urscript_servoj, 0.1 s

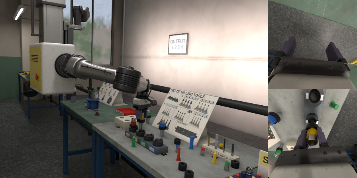R joints 64 79 -78 124 78 -81 124, 379 -389 143, 0 0 -100, -98 -19 0, 31. L joints -20 53 12 144 59 -110 38, 256 369 118, 0 0 -100, 0 -100 0, 94. Torso joints 352. Base. Camera -391 -1361 458, 59 80 -13, 81 -59 4
servoj([1.1127, 1.3829, -1.3607, 2.1709, 1.3655, -1.4193, 2.1706]) # right
rq_move(172) # right
servoj([-0.3470, 0.9309, 0.2017, 2.5096, 1.0359, -1.9237, 0.6618]) # left
rq_move(0) # left
set_torso([0.352])
set_base([0.000, 0.000, 0.0000])

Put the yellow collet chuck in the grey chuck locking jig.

servoj([1.0868, 1.3736, -1.3726, 2.1554, 1.3382, -1.3902, 2.1688]) # right
rq_move(197) # right
servoj([-0.3453, 0.9306, 0.1994, 2.5092, 1.0353, -1.9235, 0.6624]) # left
set_base([0.000, 0.000, -0.0002])
